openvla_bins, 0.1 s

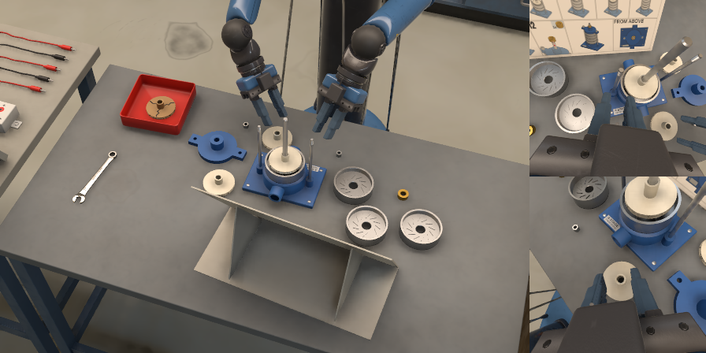R 24 -150 1820, 41 86 29, -78 50 -37, 38. L 136 -106 1673, -41 85 32, -75 -52 41, 22. Base. Camera 1426, -1 -61 -79

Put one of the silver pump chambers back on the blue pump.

128 128 128 128 128 128 102 144 137 126 128 130 130 58 128 128 128
